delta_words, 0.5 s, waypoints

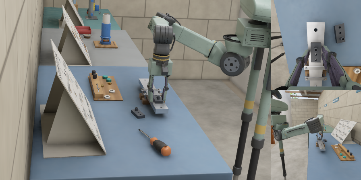R 128 624 1638, 0 100 0, -99 0 -17, 40. Base. Camera 681, 2 35 94, 100 -7 0

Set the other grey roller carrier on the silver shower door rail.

R left 6 up 22 away 5 tipnear 4 ccw 3 tipleft 5
